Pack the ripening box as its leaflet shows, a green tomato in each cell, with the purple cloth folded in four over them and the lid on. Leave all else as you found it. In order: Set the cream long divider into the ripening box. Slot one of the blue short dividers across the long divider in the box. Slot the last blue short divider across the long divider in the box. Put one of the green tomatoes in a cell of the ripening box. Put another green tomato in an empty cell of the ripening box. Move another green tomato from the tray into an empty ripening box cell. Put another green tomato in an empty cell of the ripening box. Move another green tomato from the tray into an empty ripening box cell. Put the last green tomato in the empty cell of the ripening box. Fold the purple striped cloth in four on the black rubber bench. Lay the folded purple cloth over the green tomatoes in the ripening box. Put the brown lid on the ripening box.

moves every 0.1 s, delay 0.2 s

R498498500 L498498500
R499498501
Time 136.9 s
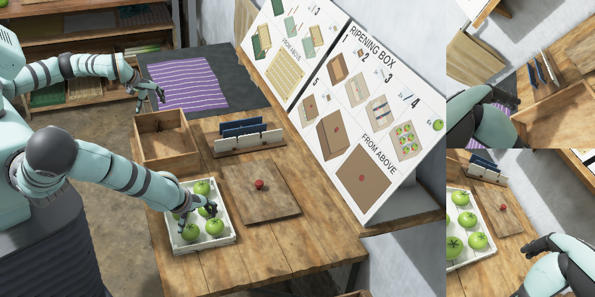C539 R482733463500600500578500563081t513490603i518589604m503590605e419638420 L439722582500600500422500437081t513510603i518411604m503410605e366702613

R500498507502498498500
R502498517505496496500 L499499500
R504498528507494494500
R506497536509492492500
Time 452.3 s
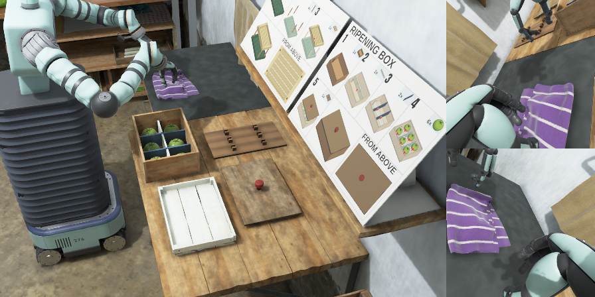C539 R445750667500600500563500578034t510519604i518574606m504558605e400721583 L422753715501600501405501532034t511481604i518426607m503442605e359730782

R502507512500503500500i500501499 L499497509i500498499
R504513522500505500500i500499499m500495500 L499496517i500500499
R506520533500508500500t501504500i500496500m500495500 L498495526499500501500i500502500
R508524540500509500500i500495500m500495500 L498494533i500503500
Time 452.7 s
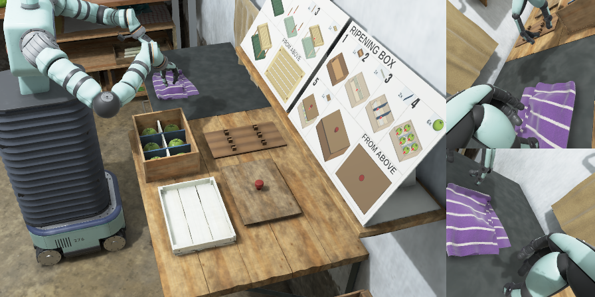C539 R446754672500600500566500575027t512523604i518573605m504553605e402723588 L422752718501600501405501532036t511481604i518424606m503442605e358729784

R509525543500510499500t500503500i500495500m500495500 L498493536i500504500
R508527541500510499500t500504500i500495500m500494500 L498493537
R507528537500509499500i500495500m500494500 L498493536
R505528529500507499500t500504500i500495500m500495500 L498494533i500502499
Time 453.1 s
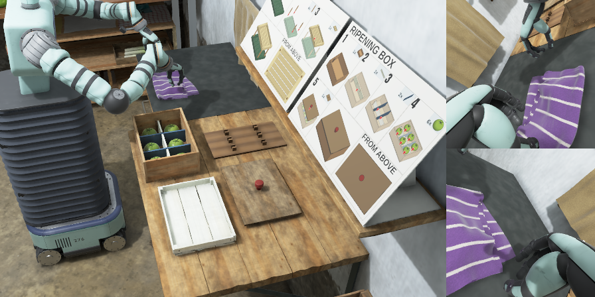C539 R451765689499600500576501565018t513527605i518567605m504547606e406732606 L421750734500600500405500532034t511481604i518428606m503442605e350725793

R502528516500504499500t500504500i500495500 L499494527500501500500e487497510
R500527505t500504500i500495500 L499495520
R500521500t500504500i500495500 L499496513i500501500
R499512499t500504500i500495500 L499497508
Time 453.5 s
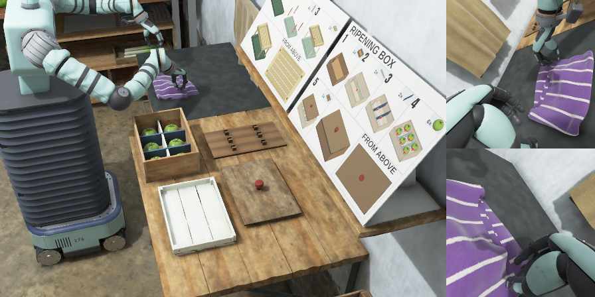C539 R452778698499600499580501559008t513531605i518561605m504542606e404737616 L421748746500600499406500533033t511481604i518430605m503442605e343723799

R499505499t500505500i500494500m500498500
Rt500505500i500494500m500495500
Rt500506500i500494500
Ri500494499
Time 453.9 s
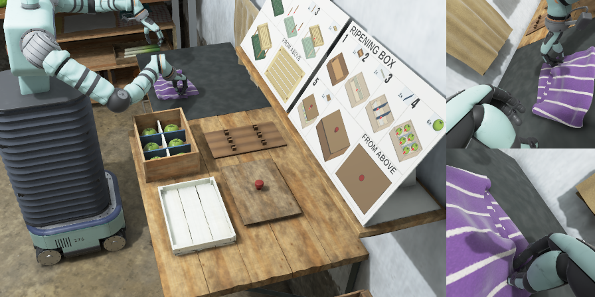C539 R452782698500600500580500559000t513536605i518554606m504541606e403739616 L421748749500600500405500533032t511481604i518430605m503442605e342722800

Ri500494500m500498499
R502500499t499504499i500495500
R505500501i500495500
R508500502500501500500i500494500
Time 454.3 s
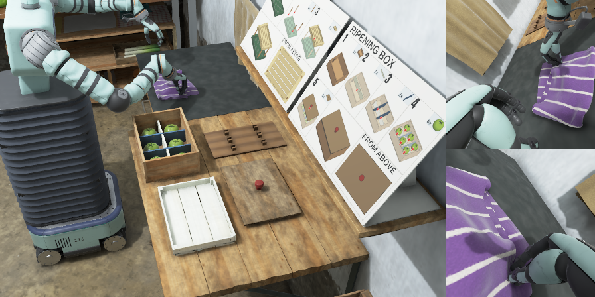C539 R453782698500600500580500559000t514538605i518548606m503539606e403738617 L421748749500600500405500533032t511481604i518431605m503442605e342723800

R509500502i500494500
R509500502i500493499
R509500503t500507498i500497499m500499499
R510500503t501515495i499492497m500497498
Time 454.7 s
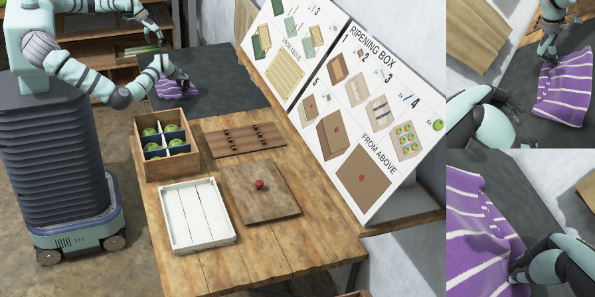C539 R456782700500600500581500559000t513536606i518544606m503538605e404737619 L421748749500600500405500533032t511481604i518431605m503442605e342723799

R510500502t502522491i498489495m501495497
R509500502t502525490i498487494m501494497
R509500503
R508500503
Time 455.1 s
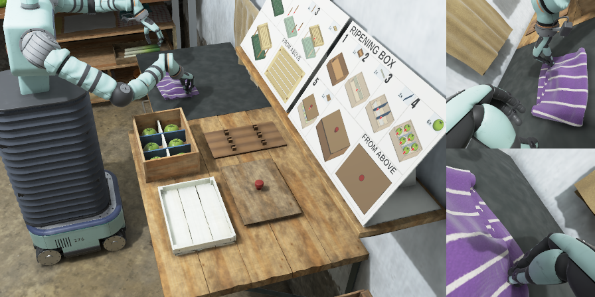C539 R461782701500600500581501559000t512537605i517542605m505536604e406736622 L421748749500600500405500533032t511481604i518431605m503442605e342723799

R507500502t502525490
R505500501
hold
R500500499
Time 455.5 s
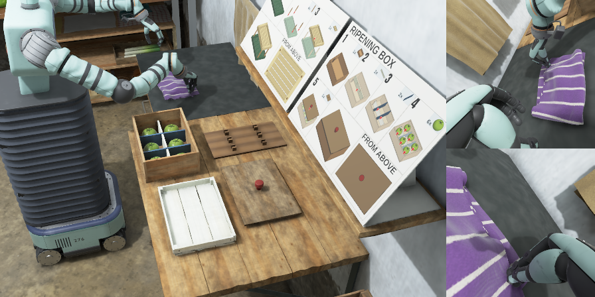C539 R464782702500600500581501559000t514536605i519540605m505536604e406734625 L421748749500600500405500533032t511481604i518431605m503442605e342723799

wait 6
R501500499
R504500500501500500500
R506500502
R507500502
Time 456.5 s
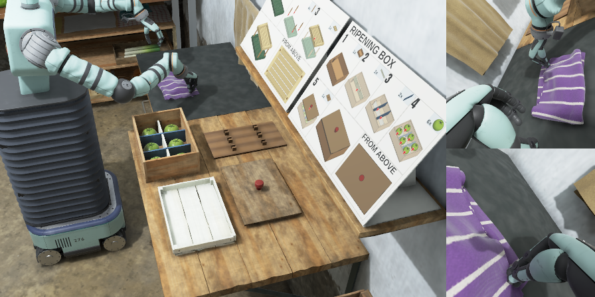C539 R464782702500600500581500559000t514536605i519540605m505536604e407734626 L421748749500600500405500533032t511481604i518431605m503442605e342723799

R506500502
R505500501
R503499501
R501499500
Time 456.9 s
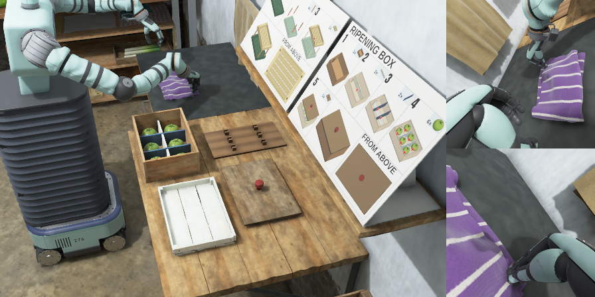C539 R467782704500600500581500559000t513537605i519540605m505536604e407733628 L421748749500600500405500533032t511481604i518431605m503442605e342723799

hold
hold
R500489499 L499501496500496500500t502504500i500506500m500495500
R499479499t501518493i497494497m499499499 L499504492500493499500t502506500i500504500m500492500
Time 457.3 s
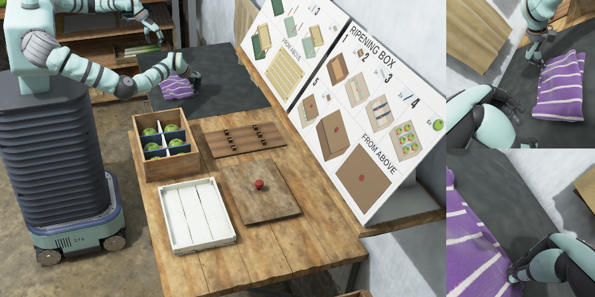C539 R468782704500600500581500559000t514537605i519540605m505535604e407733629 L421748749500600500405500533032t511481604i518431605m503442605e342723800

R494472496500500499500t499498499i499506500m498512501 L500505489500490498500
R486469492501502498500t499480500i500520501m499526502 L499506486500488497500
R474472485502503498500t499476499i500519500m500527501 L498507485500487497500
R464477479502504498500t499478500i499518500m499519501 L498508485500487497500
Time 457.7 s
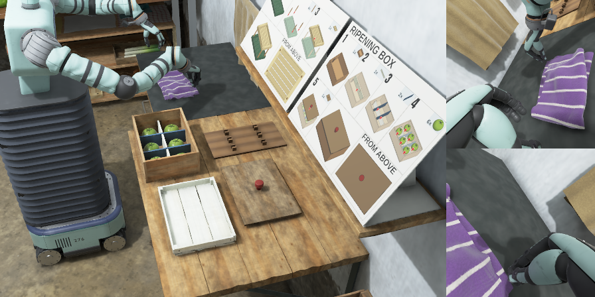C539 R466772702501600501582498558000t513535605i519548606m504545605e408731624 L421751745503600500402503518039t513487604i518434605m503435605e344726797

R458480477502505497500i499509499m499509499 L499508485500487497500
R458482477501505497500 L499508485500488498500
R461484478501505498500 L499507487500489498500
R466485481501505499500m500501500 L500506488500489497500
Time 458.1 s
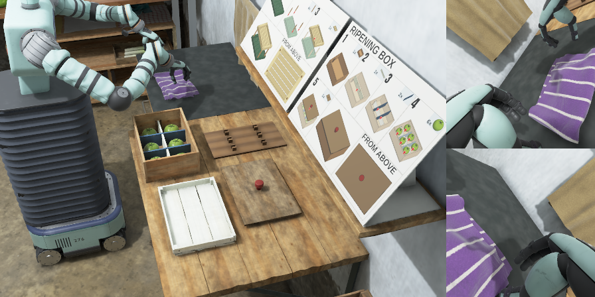C539 R449763693507600504585492552039t512514605i518565605m503565605e404736609 L421755738506600500400506499040t513487604i518434605m503434605e347731792

R475489487501503499500 L499505491500492498500
R484493491500502499500e498499492 L499503494500495499500
R492496496
R497498499 L499499499500499500500
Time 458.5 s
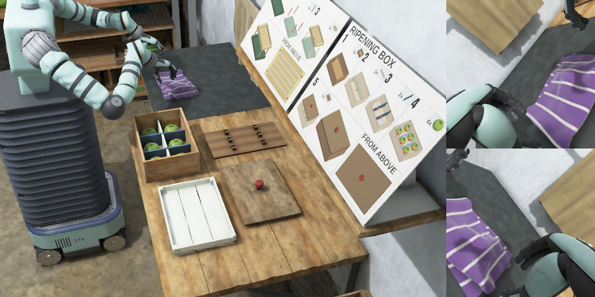C539 R438758687510599505587489547040t512513605i518565605m503565605e401737603 L421757734509600501401509486040t513487604i518434605m503434605e349735787

hold
hold
R500509502500501501500t500498499i500503500m500503500 L500508499t500502500i500497500m500498500
R501520504 L502520498500499500500
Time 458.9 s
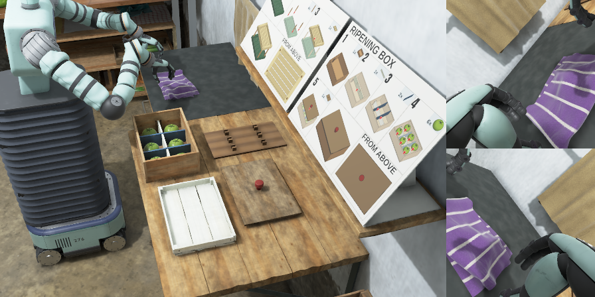C539 R438758687509599505588490547040t512513605i518565605m503565605e401737602 L421758734509600501401509485040t513487604i518434605m503434605e349736787

R503530506500502501500 L505532496501498500500t500502500i500498500m500498500
R504538508500503501500 L506539495
R502538506500503500500 L504538496500499500500
R500532503500502500500 L502532498
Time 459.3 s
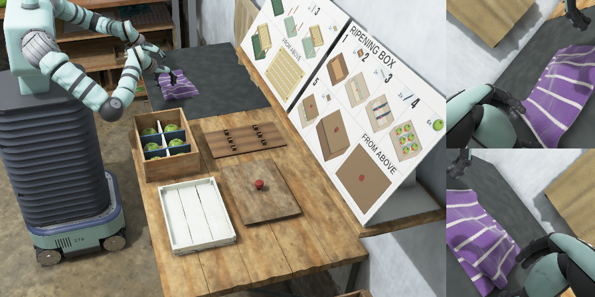C539 R439771689507600504589492544045t512511604i518568605m503568605e398742605 L424771733509600502402509483044t512489604i518432605m503432605e347741783

R499523501 L500523499
R499514500 L499514500
R499506500 L499506500
Rt501500501 L499503500
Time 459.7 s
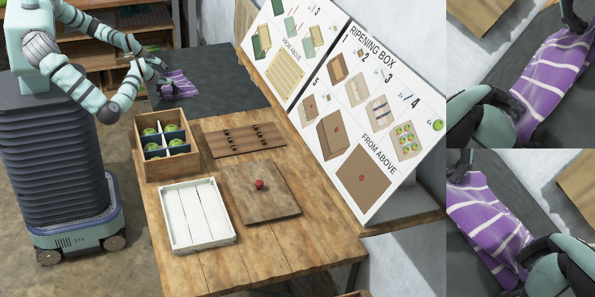C539 R440782690507600504590492542045t512511604i518568605m503568605e395746607 L424782732509600502402509483044t512489604i518432605m503432605e345744781

hold
Ri500499500 Lt500502501
Rt501502500i500497500m500497500 Lt500498501i500503500m500503500
Rt501504500i500495500m500495500 Lt500495501i500505500m500505500
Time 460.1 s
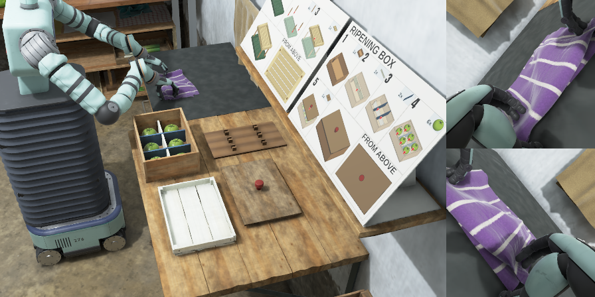C539 R439782690507600504590492542044t512512604i518569605m503568605e395746607 L424782732508600502402508483044t512489604i518432605m503432605e345744781

Ri500495500 L499502500i500505500
R500502500t501505500i500495500m500495500 Li500505500m500505500
Ri500495500m500495500 Lt501495500i500505500m500505500
Ri500495500m500495500 L500502501t501495500i500505500m500505500
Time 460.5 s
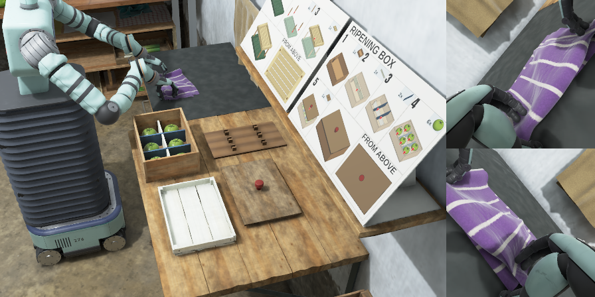C539 R439782690507600504590492543040t512512604i518564605m503564605e395746607 L424782732508600502402508483037t512487605i518437605m503437605e345744781

Rt501500500i500495500m500495500 Lt501494500i500506500m500505500
Ri500495500m500495500 L500501501i500506500m500505500
Ri500495500m500495500 Li500506500m500505500
Ri500494500m500495500 Lt500492499i500506500m500505500
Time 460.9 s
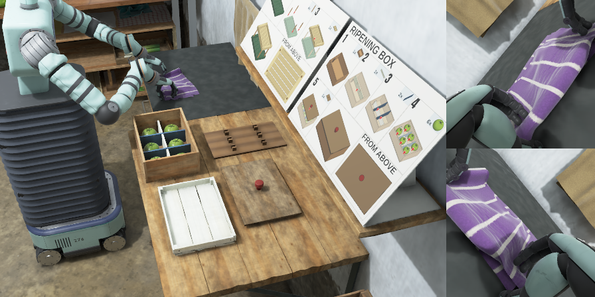C539 R439782690507600504590492543035t512511604i518559606m503559605e395746607 L424782732508600501402508483030t513487605i518444606m503444605e345744781

Ri500494500m500495500 L500501500i500506499m500505500
Ri500493500m500494500 Li500507499m500505500
Ri500493499m500494499 L500501500t500492500i500507500m500505500
Ri500492499m500494499 Lm500505500
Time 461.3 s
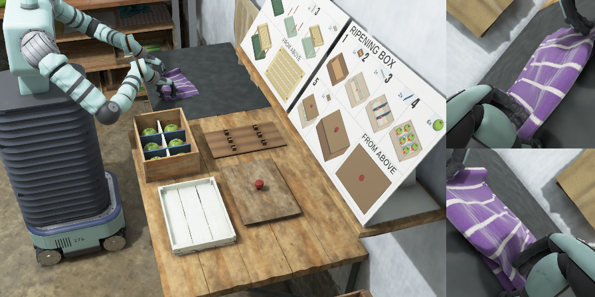C539 R440782691508600504590491542033t512510604i518556606m503556606e395746607 L424782732508600502402508483023t512484605i518448605m503448605e345744781

Ri500492499m500500499 Lt500492500i500507500m500506500
Ri500493499m500501500 L499502500t500491499m500506499
Rt501505500i500497499m500499500 Lt500491499i500503498m500507499
Rt501511499i499493497m500496499 Lt500491499m500507499
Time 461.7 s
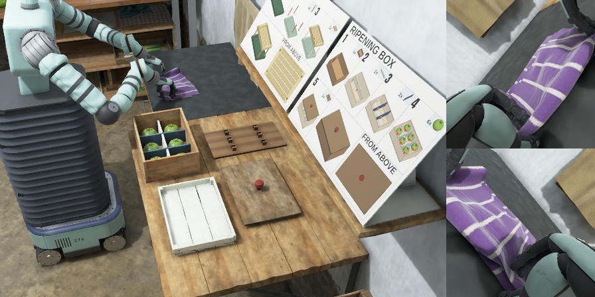C539 R440782691508600504590491542029t512511604i518551606m503553605e395746607 L425782732509600502402509483014t513479605i518453607m503453606e345744781

Rt501518497i499489495m500494498 Lt500492499m500502499
Rt502521496i499485495m501493498 Lt500492500
Rt501516496i499488496m501494498 Lt499496500i500501500m501503499
Rt501512497i499490497m500495499 Lt500491497i499505498m501506498
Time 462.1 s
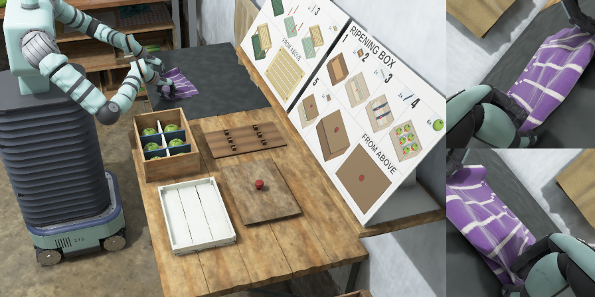C539 R440782691508600504590491542010t513524603i518545603m503548603e395746607 L425782732509600502402510483008t513474605i518452605m503454606e345744781

R499502499t500511497i499491497m500495499 Lt501483494i499512496m501510497
Rt500511497i499490497m500495500 Lt501478491i499515494m501512495
Rt500513496i499489496m500494499
R499503498t500514496m500494499 L498503499m500511495
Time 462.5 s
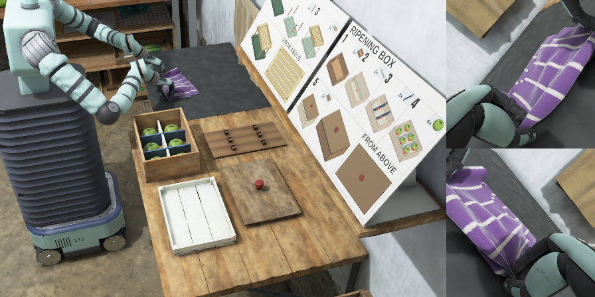C539 R440782691508600504590491542005t514526603i517541604m504545603e395746607 L425782732510600502402510483004t514471605i518454605m504454606e345744781

Rt501515495i500488495m500494498
Rt501516495m500495499 Li497512495
Rt501517495i501487495m501495499
hold
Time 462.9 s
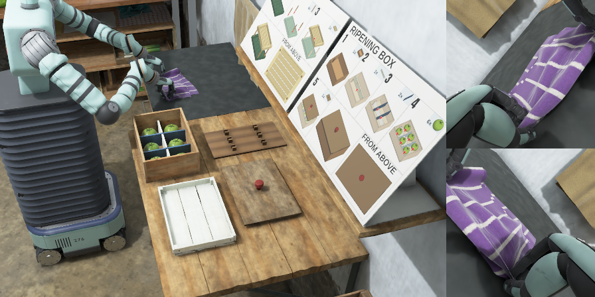C539 R440782690508600504590491542004t515525604i519540604m503541603e395746607 L425782732510600502402510483003t514470604i519455605m504454606e345744781

Rt499519494m501495498
Ri499487494m500495498
R499504498t501520494
R499499498 L497498500
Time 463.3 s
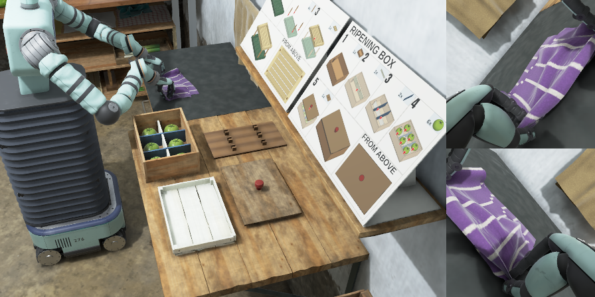C539 R440782691508600505590491542003t514524604i516539605m504539604e395746607 L425782732510600502402510483003t514470604i518454605m503454606e345744781

R498492499t500522493i498487493m500495498 L497491500
R498485500m500494498 L498484500
R498479499 L499478500
R498481499 L499481500
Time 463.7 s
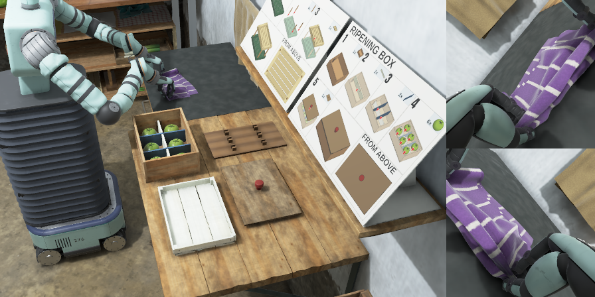C539 R440779691507600504590492542001t515526604i518540605m503539605e395745607 L425779732509600502402509483002t513469604i517454605m503455606e346744781

R499486500i498486493 L499487499
R500492500 L499492500
hold
hold
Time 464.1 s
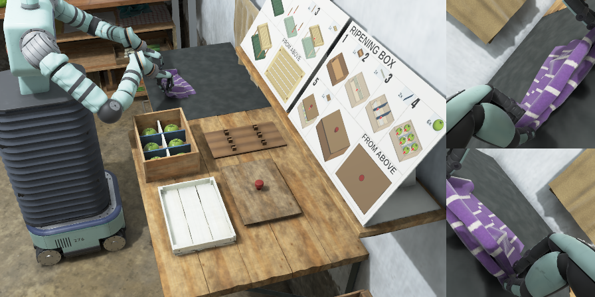C539 R439773690507600504590492542001t515526604i518540605m503539605e397744607 L424773732509600502402509483001t513469604i517454605m503455606e347742782

hold
R503489501 L505489501
R509478503499501500500 L512479503500500501500
R515470504499501501500 L518472505500501502500
R518465505499501502500e519480512 L522467506500502502500e522478501
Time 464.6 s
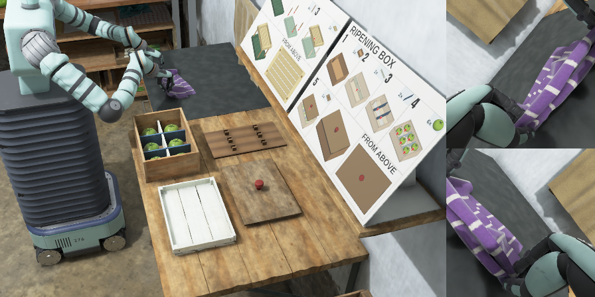C539 R441770691507600504590492542001t515526604i518540605m503539605e399742609 L426770733508600502402509483001t513469604i517454605m503455606e350740781

R519463505 L523464507e523475500
R521463505499501501500 L523464507500501501500
R523464506499501501500 L524465507500501501500
R524466507499500501500 L526467508499500502500
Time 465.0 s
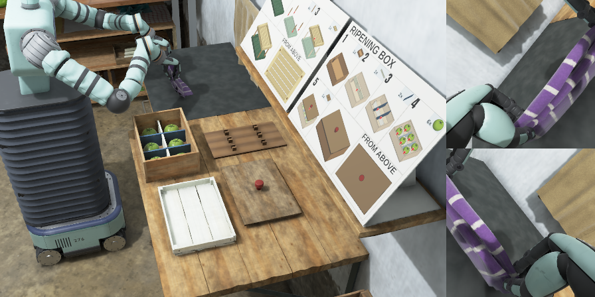C539 R449756693505600502591494541001t515526604i518540605m503539605e407733614 L436756736506600502401506485001t513469604i517454605m503455606e359730781

R525468508499500501500 L527467509
R527469508 L527468508500500501500
R527468507500500501500 L527468508500500501500
R526469507 L527469508500500501500
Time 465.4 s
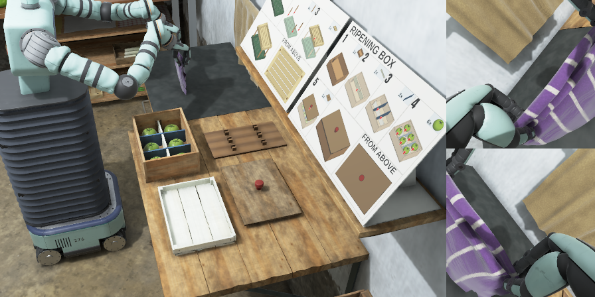C539 R461742696503600500591497541001t515526604i518540605m503539605e413722622 L448742739503600501401503485001t513469604i517454605m503455606e368720778

R526470507500500501500 L526470508
R524473507 L524472508500500500500
R517479505500500500500 L518478506500500500500
R511485503 L511484504
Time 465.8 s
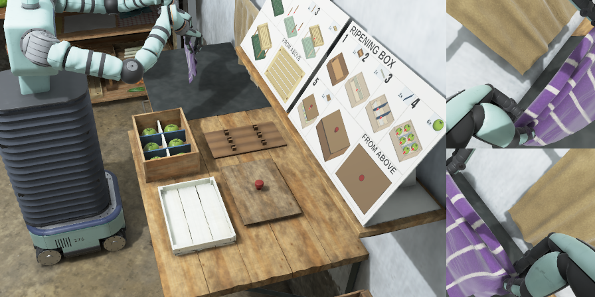C539 R473729700500600500591500541001t515526604i518540605m503538605e417710631 L461729743500600500401500486001t513469604i517454605m503455606e376709772

R504492501 L504491502500500500500
hold
hold
R499499499
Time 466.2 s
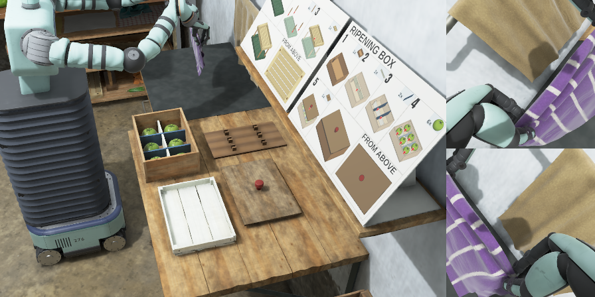C539 R478724701500600500591500541001t515526604i518540605m503538605e417707634 L465724744499600500401499486001t513469604i517454605m503455606e378705770

hold
hold
hold
hold
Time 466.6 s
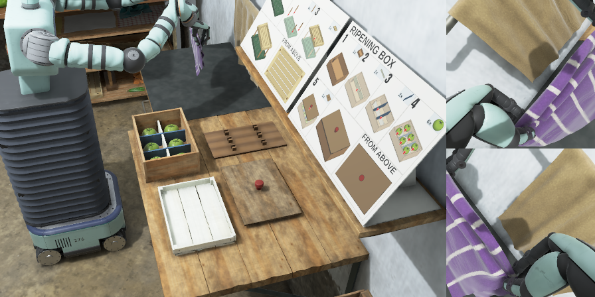C539 R478724701500600500591500541001t515526604i518540605m503538605e417707634 L465724744500600500401500486001t513469604i517454605m503455606e378705770

hold
hold
hold
hold
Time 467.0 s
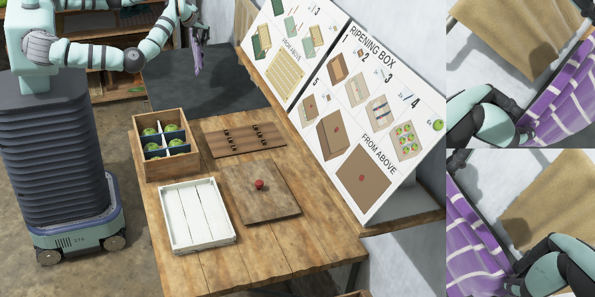C539 R478724701500600500591500541001t515526604i518540605m503538605e417707634 L465724744500600500401500486001t513469604i517454605m503455606e378705770

hold
hold
hold
hold
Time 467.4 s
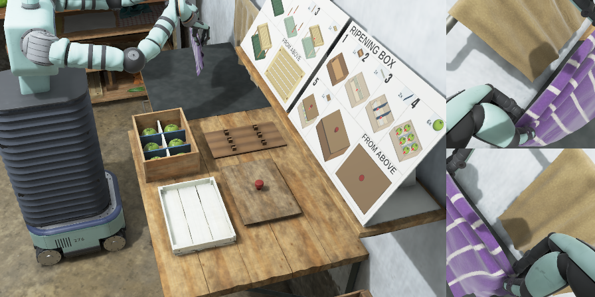C539 R478724701500600500591500541001t515526604i518540605m503538605e417707634 L465724744500600500401500486001t513469604i517454605m503455606e378705770

B500499500
B498494500
B496487500
B494478500
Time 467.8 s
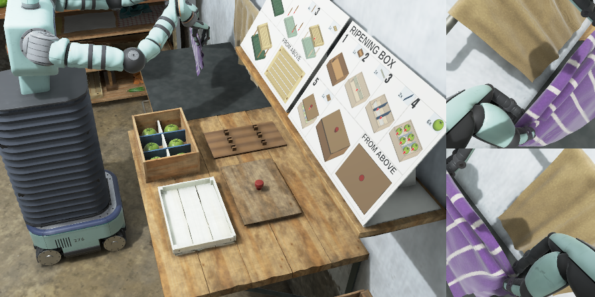C539 R478724701500600500591500541001t515526604i518540605m503538605e417707633 L465724744500600500401500486001t513469604i517454605m503455606e378705769

B492470500
B490462500
R499498496 B488455500
B486449500
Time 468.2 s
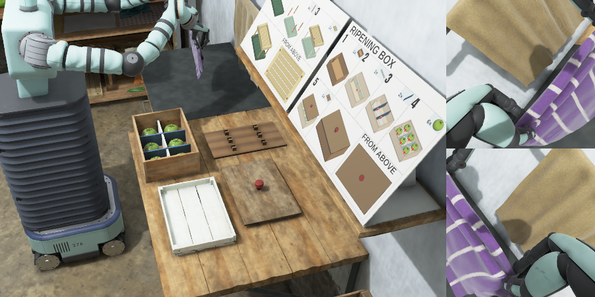C539 R478724690500600500591500541001t515526604i518540605m503538605e418707619 L465724733500600500401500486001t513469604i517454605m503455606e379705756

B485444500
B484440500
B483437500
B483435500
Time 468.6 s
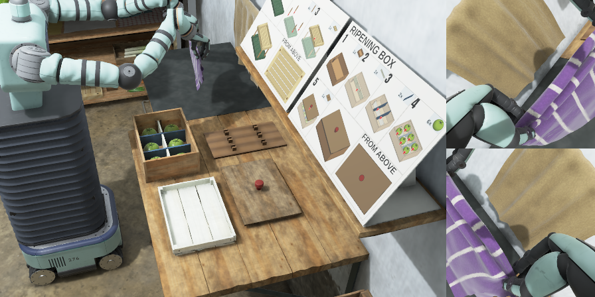C539 R478724666500600500591500541001t515526604i518540605m503538605e418707594 L466724709500600500401500486001t513469604i517454605m503455606e379705731

B482434500
B482434500
B483435500
B484437500
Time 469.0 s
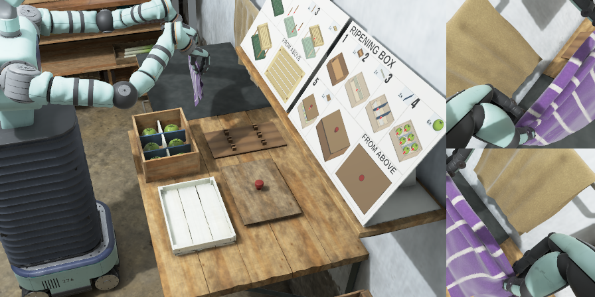C539 R479724635500600500591500541001t515526604i518540605m503538605e419707564 L467724679500600500401500486001t513469604i517454605m503455606e379705700

B484441500
B485446500
B487451500
B488456500
